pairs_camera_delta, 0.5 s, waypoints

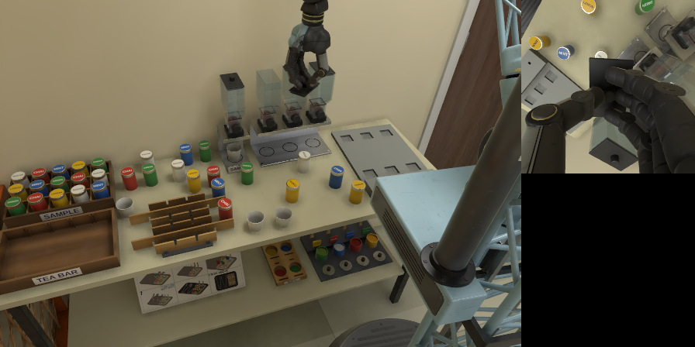R 138 -287 1232, -3 75 66, -83 -38 40, 13, tips 0 -17 175, 30 5 176, 0 19 178, -30 5 176. Base. Camera 962, 1 -75 -66

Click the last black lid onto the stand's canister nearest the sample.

position x=-82 y=-54 z=+8 rotation rx=+0.9 ry=-27.5 rz=-22.2 grip=-13 thumb thumb_x=+0 thumb_y=+6 thumb_z=-2 index index_x=+0 index_y=+0 index_z=+0 middle middle_x=+0 middle_y=-9 middle_z=-3 ring ring_x=+0 ring_y=+0 ring_z=+0 | base forward=+0 left=+0 turn_left=+0.0
